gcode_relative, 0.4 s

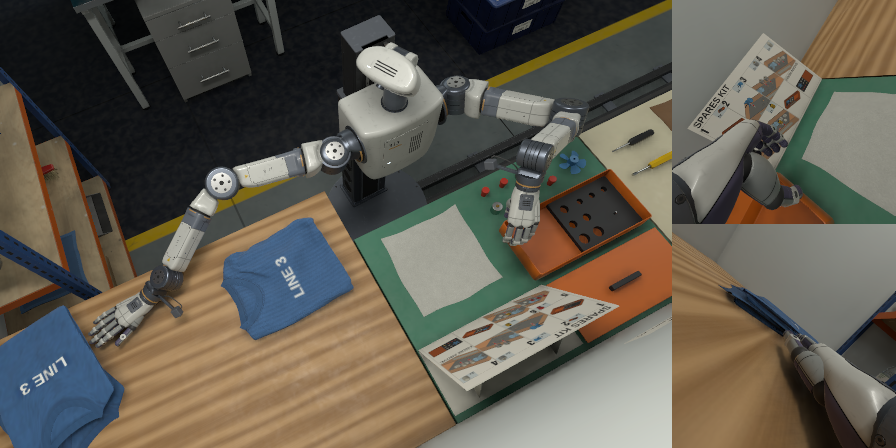R 194 -1011 760, 8 -50 -86, 14 -85 51, 29, tips 56 104 74, 27 144 97, 4 151 105, -18 145 98, -40 122 85. L 533 65 987, 1 0 -100, -81 59 -1, 60, tips 15 -9 124, 21 -84 126, 4 -84 125, -12 -84 122, -27 -87 110. Base. Camera 808 -565 2201, -39 17 -91, 48 87 -4

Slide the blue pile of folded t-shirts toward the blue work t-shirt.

T1 G91 G1 X2.5 Y-12.7 Z-0.2 A0.0 B0.0 C0.0 S31.4
T1 M100 (middle) -0.1 1.0 -2.7
T2 G91 G1 X0.0 Y0.0 Z0.0 A0.0 B0.0 C0.0 S60.0
